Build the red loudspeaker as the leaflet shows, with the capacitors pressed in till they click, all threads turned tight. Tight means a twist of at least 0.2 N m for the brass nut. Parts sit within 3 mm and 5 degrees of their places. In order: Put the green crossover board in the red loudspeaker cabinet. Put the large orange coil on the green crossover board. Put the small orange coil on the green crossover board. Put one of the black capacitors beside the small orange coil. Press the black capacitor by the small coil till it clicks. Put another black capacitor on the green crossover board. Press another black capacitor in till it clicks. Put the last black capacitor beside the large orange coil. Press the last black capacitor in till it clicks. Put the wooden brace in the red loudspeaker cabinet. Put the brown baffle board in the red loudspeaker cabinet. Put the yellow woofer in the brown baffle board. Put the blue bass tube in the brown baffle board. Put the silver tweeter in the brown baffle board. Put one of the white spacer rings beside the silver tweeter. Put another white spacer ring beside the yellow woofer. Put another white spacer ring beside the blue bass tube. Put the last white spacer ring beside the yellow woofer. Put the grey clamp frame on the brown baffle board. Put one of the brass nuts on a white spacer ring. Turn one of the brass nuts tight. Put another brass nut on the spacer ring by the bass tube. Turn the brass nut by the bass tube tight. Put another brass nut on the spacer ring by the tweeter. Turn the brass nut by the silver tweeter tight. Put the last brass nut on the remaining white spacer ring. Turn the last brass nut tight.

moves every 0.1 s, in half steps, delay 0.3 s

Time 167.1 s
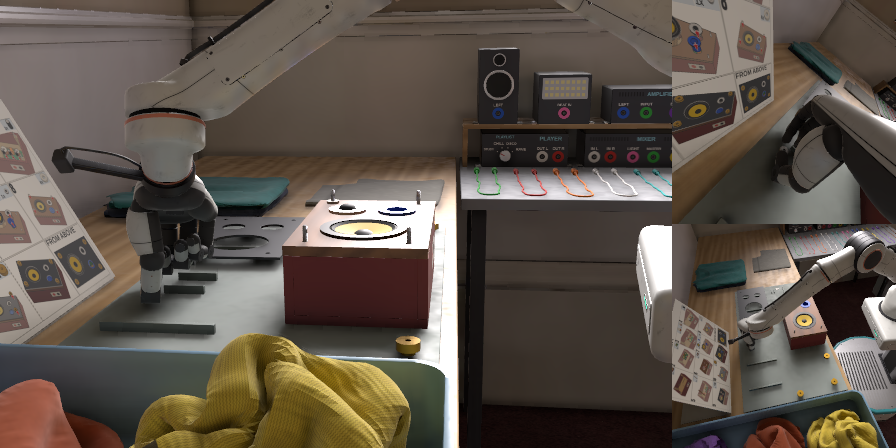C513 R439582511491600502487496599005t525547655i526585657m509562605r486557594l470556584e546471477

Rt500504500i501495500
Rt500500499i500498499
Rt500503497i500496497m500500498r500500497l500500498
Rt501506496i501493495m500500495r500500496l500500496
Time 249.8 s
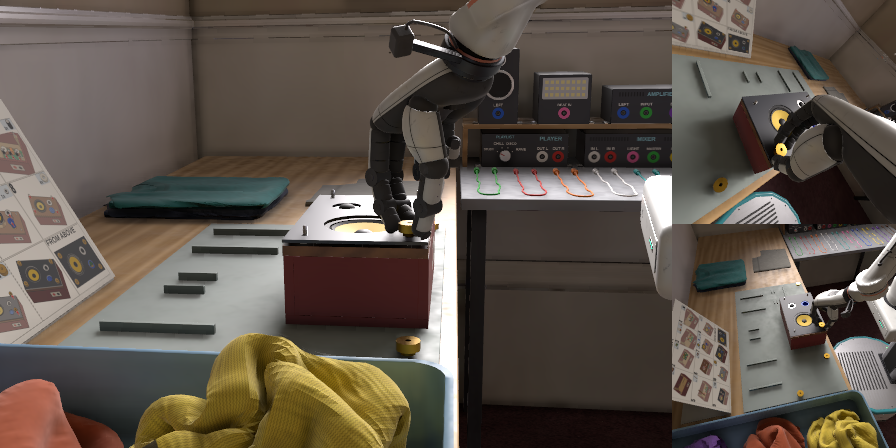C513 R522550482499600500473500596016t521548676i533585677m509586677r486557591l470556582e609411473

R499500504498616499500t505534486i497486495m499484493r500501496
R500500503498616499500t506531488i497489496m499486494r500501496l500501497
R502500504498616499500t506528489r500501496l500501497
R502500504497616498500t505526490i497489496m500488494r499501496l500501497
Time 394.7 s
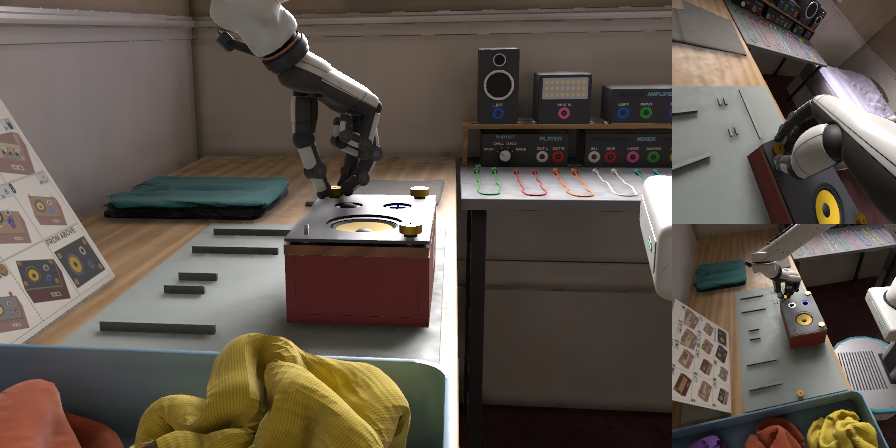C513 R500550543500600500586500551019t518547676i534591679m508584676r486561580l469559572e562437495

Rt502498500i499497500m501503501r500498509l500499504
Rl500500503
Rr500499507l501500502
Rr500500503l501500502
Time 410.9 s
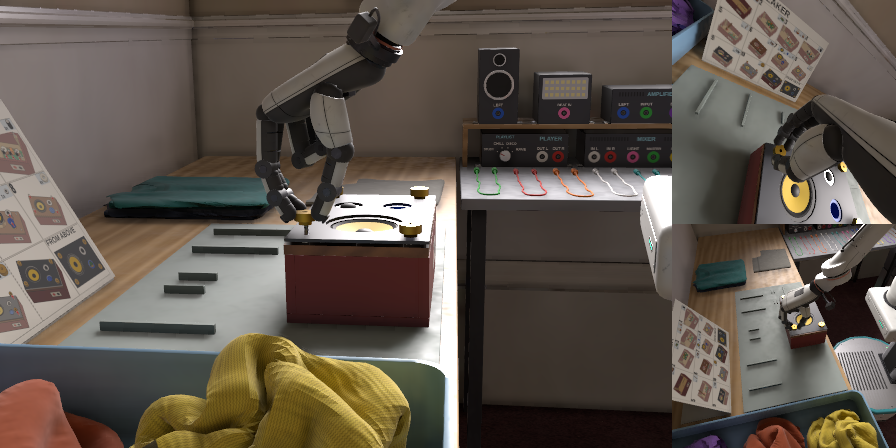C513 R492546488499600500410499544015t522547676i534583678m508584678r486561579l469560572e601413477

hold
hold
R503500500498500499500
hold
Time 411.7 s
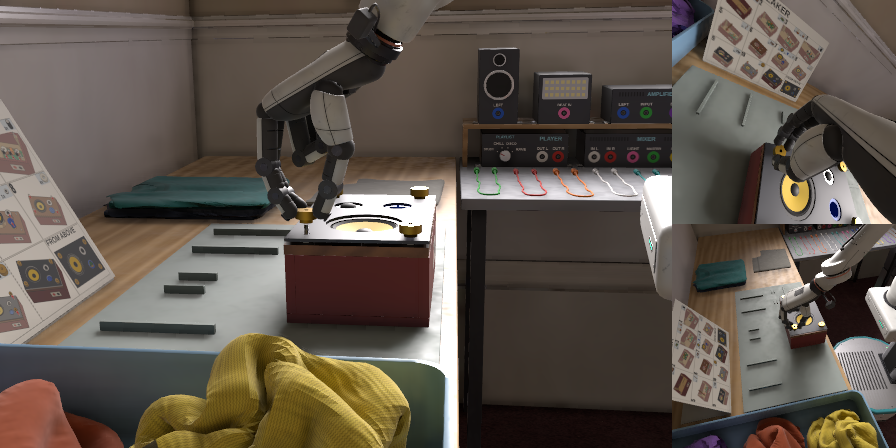C513 R492546488500600499410500544016t521547676i534583677m508584678r486561579l469560572e602413477

R501504498
R502504501
R502504501
R502504501
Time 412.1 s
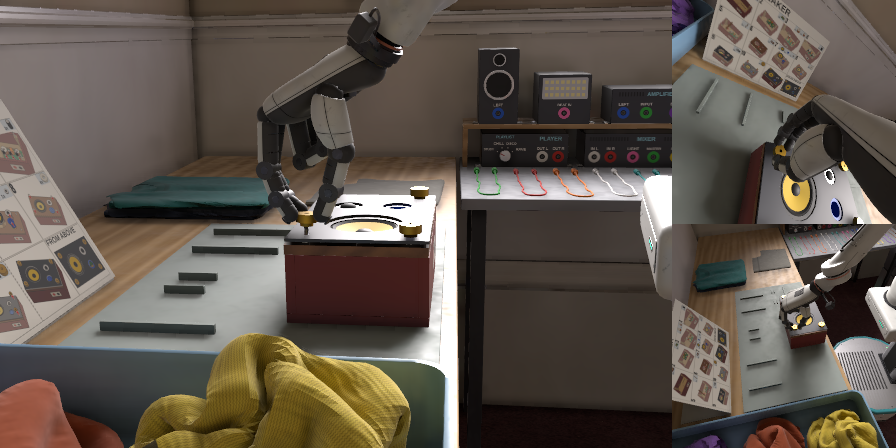C513 R492547488500600499410500544016t521547676i534583677m508584678r486561579l469560572e601413477

R502504501
hold
R502496501
hold
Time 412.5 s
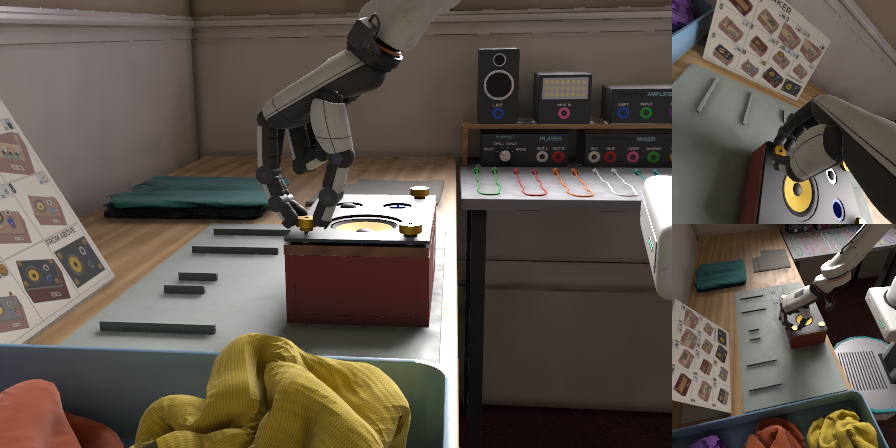C513 R492548488500600499410500544015t521547676i534583677m508584678r486561579l469560572e600413477

hold
R503498502
hold
hold
R504498501501538498500
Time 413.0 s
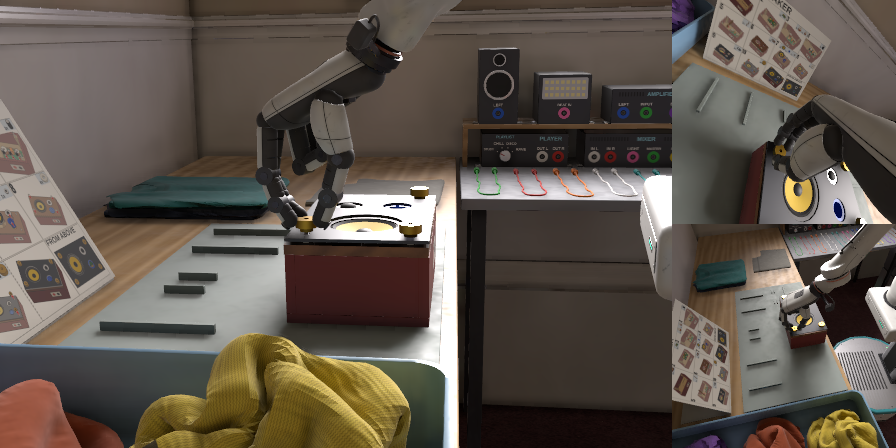C513 R492548488500600499410500544015t521547676i534583677m508584678r486561579l469560572e600413477

R504498501503576500500
R503500500503592500500
R503500500503596500500
R502500501501598498500
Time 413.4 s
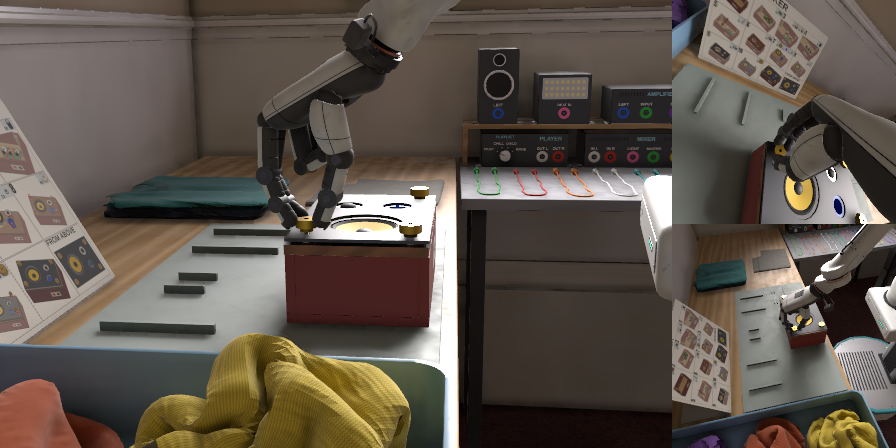C513 R492548488500600499421501561015t522547676i534584678m508584678r486561579l469560572e597414475

R502500501500602497500
R502500501500606497500
R502500501500608497500
R502500501500606497500
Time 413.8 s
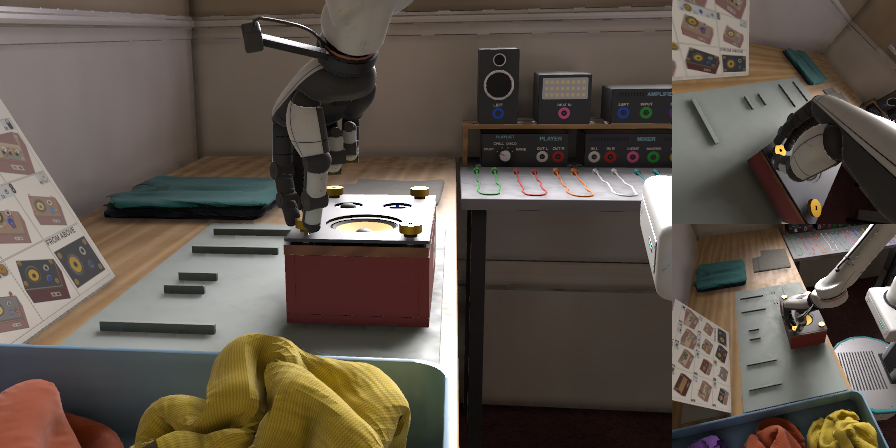C513 R492548488499600499483500599015t521547676i534584678m508584678r486561579l469560572e581421470

R502500501498606499500t500512497m501495498
R500500503498608499500
R502500504498606499500
R502500504497606500500
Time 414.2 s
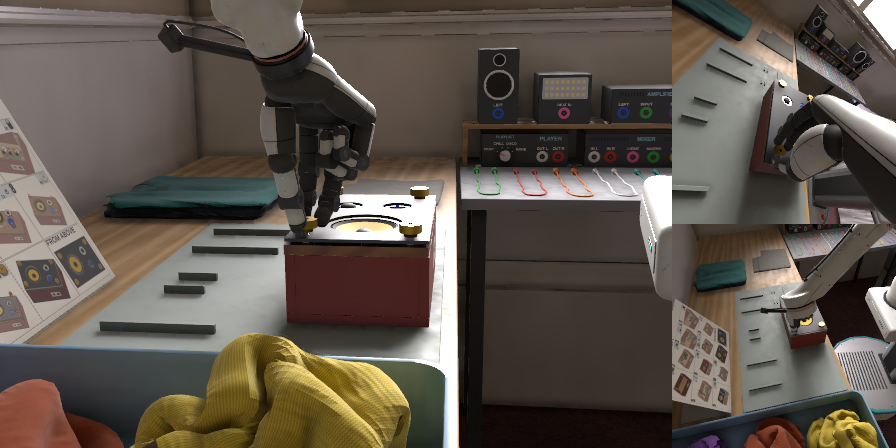C513 R492549488499600500569501573015t521547676i534584678m509584678r486561579l469560572e563433470

R502500504497606500500
R502500504497606500500
R502500504496608502500
R502498504496586502500
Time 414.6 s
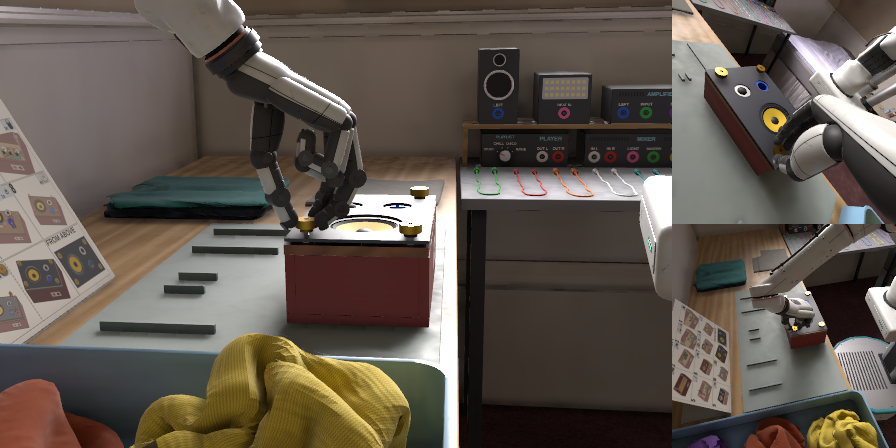C513 R492549488499600501600501499016t520547676i534584678m509585678r486561579l469560572e554443479

R502498504496542502500
R500498503498510503500
R502498501
hold
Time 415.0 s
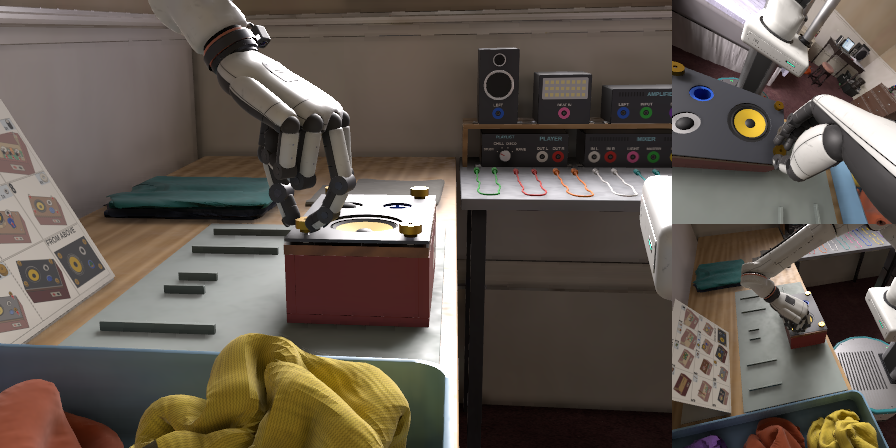C513 R492549489500600501582500443016t520547676i534583678m509585678r486561579l469560572e555443488

R502500501t501506498i499495498m500496498
R502502501499496502500t500501500i500499500m500499500
R502502501499492502500t500499500i500501500m500501500
R502504501500490500500t500498500i500502500m500502500
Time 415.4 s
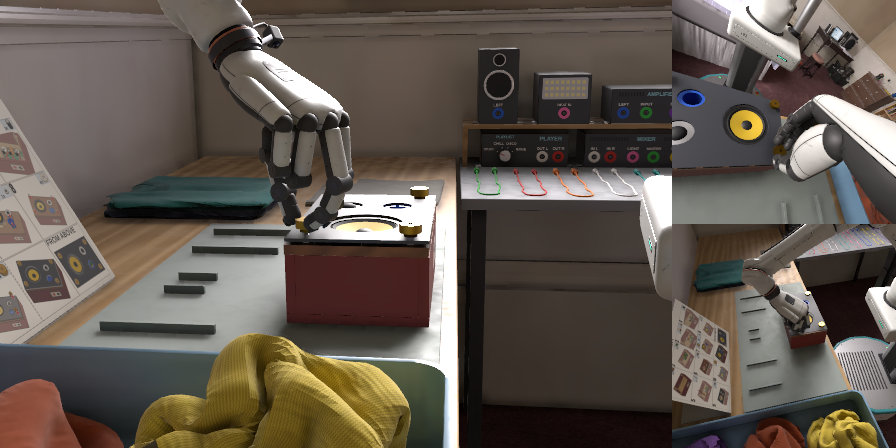C513 R492549489499600500582501442016t520547676i534584678m509585678r486561579l469560572e556442488

R502506501500470500500t500498500i500502500m500502500
R502504501500432500500t500498500i500502500m500503500
R501498498502404501500t500497500i500503500m500503500
R502498497503394500500t500499500
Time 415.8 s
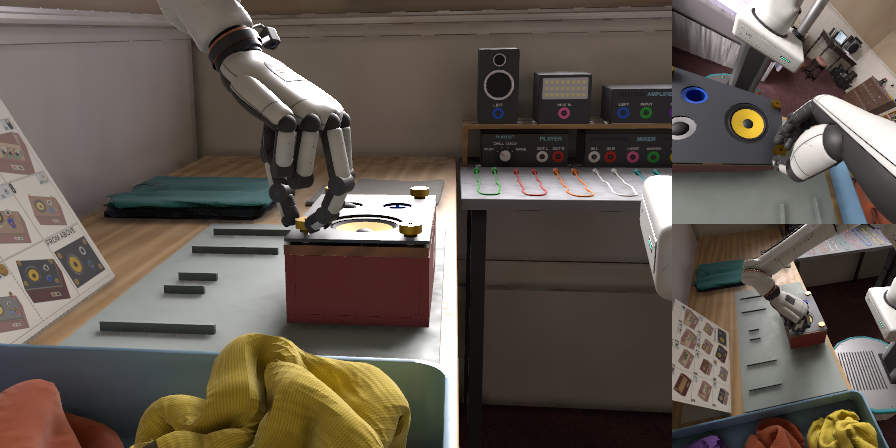C513 R492550489498600499588501453021t520545676i534586678m509588678r486561579l469560572e555443487

R504498498503394500500m500502500r500499502l500499502
R503498500503394500500t501500500i500501500r500498506l501497504
R503496500503394500500i499501500r500498505l502496505
R503496500503392500500t501499500m500500499r500498509l500499505
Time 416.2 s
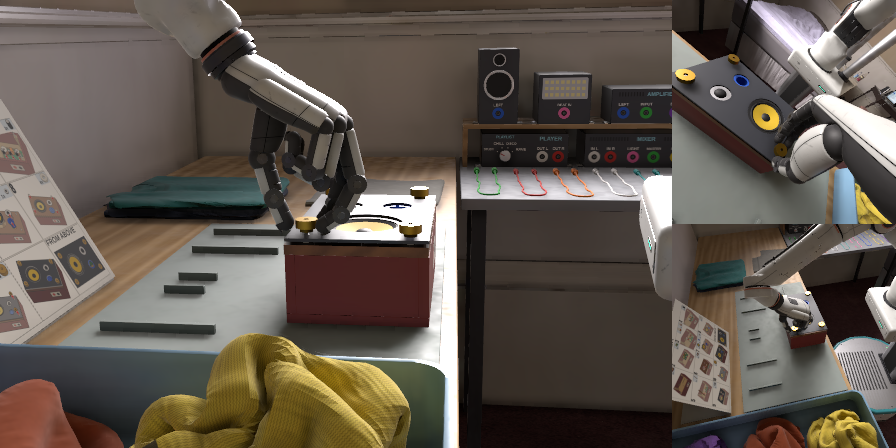C513 R492550488499600498599502517025t520543676i534589678m509591678r486561579l469560572e556441477

R503496500504394501500l500500505
R503496500503394502500i500501500r500499507l500500504
R504496501502394501500
R504496501502394501500l501500502
